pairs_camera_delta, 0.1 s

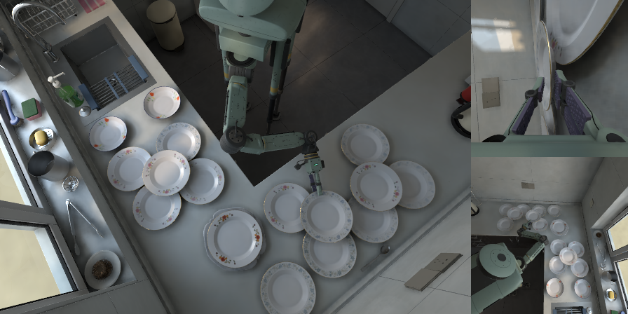R 376 155 1195, 18 98 -8, -1 8 100, 19. Base. Camera 2053, -5 -32 -95

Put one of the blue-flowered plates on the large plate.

position x=+3 y=+10 z=-2 rotation rx=+0.0 ry=-0.2 rz=-0.5 grip=-19 | base forward=+0 left=+0 turn_left=+0.0
